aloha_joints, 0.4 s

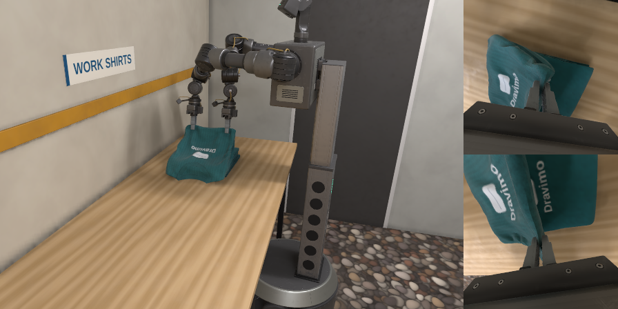R joints 99 -5 -123 110 -47 -5 16, 387 28 194, -1 16 -99, 9 -98 -16, 7. L joints 94 -11 -127 61 -68 19 -11, 574 45 194, -2 17 -99, 9 -98 -17, 8. Torso joints 883. Base. Camera -243 1733 749, 31 -88 -35, -94 -34 3
[1.643, -0.185, -2.212, 1.069, -1.184, 0.334, -0.199, 0.07, 1.724, -0.082, -2.143, 1.924, -0.814, -0.095, 0.274, 0.07, 0.883, 0.000, 0.000, 0.000]

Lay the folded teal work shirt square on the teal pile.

[1.560, -0.337, -2.316, 0.820, -1.199, 0.426, -0.263, 0.08, 1.665, 0.014, -2.191, 1.949, -0.752, -0.163, 0.171, 0.04, 0.883, 0.000, 0.000, 0.000]
